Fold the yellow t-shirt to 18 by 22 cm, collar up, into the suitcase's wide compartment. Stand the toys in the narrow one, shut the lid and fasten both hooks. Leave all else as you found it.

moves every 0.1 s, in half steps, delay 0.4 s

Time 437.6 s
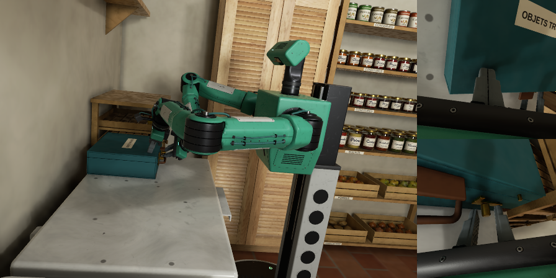C514 R463609599429552547494429570024e485527648 L452594550471589534493462592000e505544446

R502490504
R503490505
R503488505
R502488504
R501486506497502499500
R502486508
R502488510497500499500
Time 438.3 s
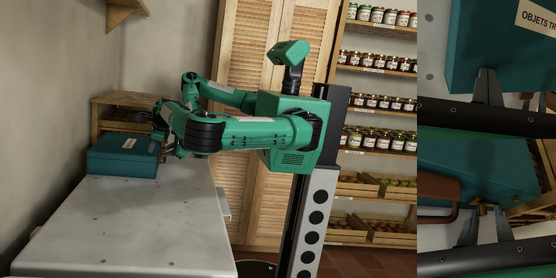C514 R463608600429552547494429570024e485526649 L452594550471589534493462592000e505544446

R502490508496500500500
R500490509494502501500
R501490511494502501500e508490516
R501490511494500501500
R501492511491500500500
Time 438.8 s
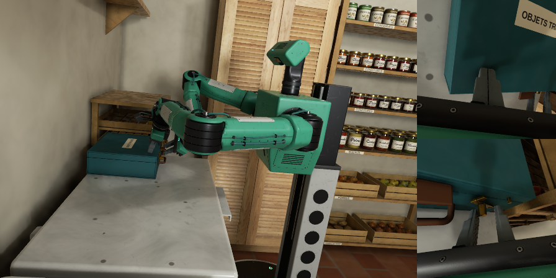C514 R463605601429554545493431572024e486524652 L452594550471589535493462592000e505544446

R502494510489500501500
R502494510489500501500
R501494511490502498500
R501496511490502498500
R501496511491500500500
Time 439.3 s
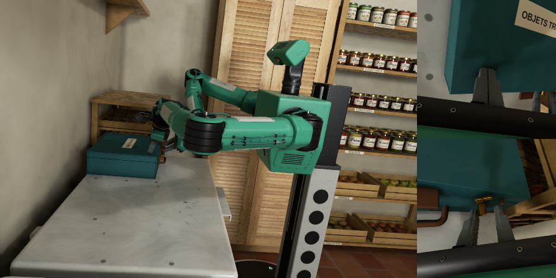C514 R463602603430558541493438578024e489522659 L452594550471589535493462592000e505544446

R501496513491500500500
R500498513491500500500
R499498512494500501500
R500498509496502500500
R501498506
